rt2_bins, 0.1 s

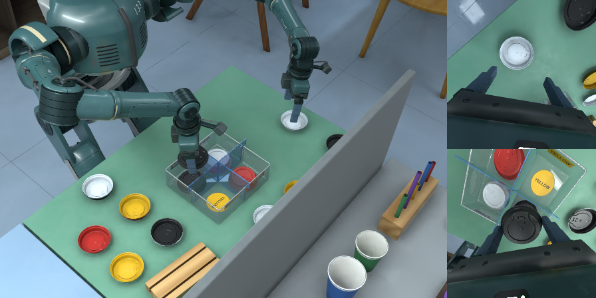R 429 -62 905, 1 12 -99, 65 -75 -8, 82. L 496 302 865, 0 -13 -99, 70 -71 9, 98. Base. Camera 1116 -803 2072, -41 52 -75, 76 65 3

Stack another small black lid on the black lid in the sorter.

0 128 128 127 124 128 127 67 129 132 127 132 128 128 27 128 128 128
